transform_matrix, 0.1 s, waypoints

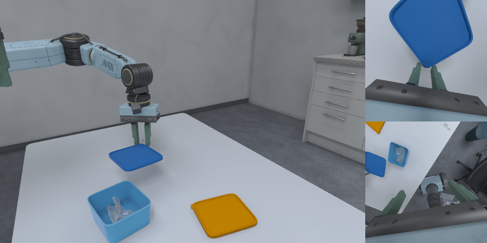R 422 0 358, 0 0 -100, 0 -100 0, 110. L 497 380 98, 1 -6 -100, -99 -13 0, 25. Camera 815 -232 425, -27 89 -36, 96 28 -3
right matrix: 1.000 0.000 0.000 0.422 0.000 -1.000 0.001 0.000 0.000 -0.001 -1.000 0.358; gripper: 0.110
left matrix: 0.134 -0.991 0.012 0.497 -0.989 -0.134 -0.056 0.380 0.057 -0.004 -0.998 0.098; gripper: 0.025

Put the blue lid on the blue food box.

right matrix: 1.000 0.000 0.000 0.422 0.000 -1.000 0.001 0.000 0.000 -0.001 -1.000 0.357
left matrix: 0.135 -0.991 0.014 0.502 -0.988 -0.136 -0.068 0.351 0.069 -0.004 -0.998 0.097; gripper: 0.019
